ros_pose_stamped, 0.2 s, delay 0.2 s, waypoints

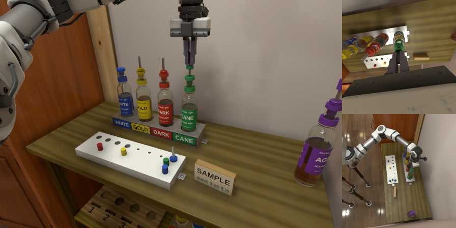R 766 -91 303, 0 0 -100, 9 -100 0, 7. Base. Camera 176 -319 457, 78 40 -48, 44 -90 -4
pose: {position: {x: 0.7656, y: -0.0907, z: 0.3026}, orientation: {x: -0.999, y: -0.044, z: -0.002, w: 0.001}}
gripper: {position: 0.0066}
base: {forward: 0.0000, left: 0.0000, turn_left: 0.000}

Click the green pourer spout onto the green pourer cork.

pose: {position: {x: 0.7655, y: -0.0907, z: 0.2800}, orientation: {x: -0.999, y: -0.046, z: -0.004, w: 0.003}}
gripper: {position: 0.0000}
base: {forward: 0.0002, left: 0.0001, turn_left: 0.000}
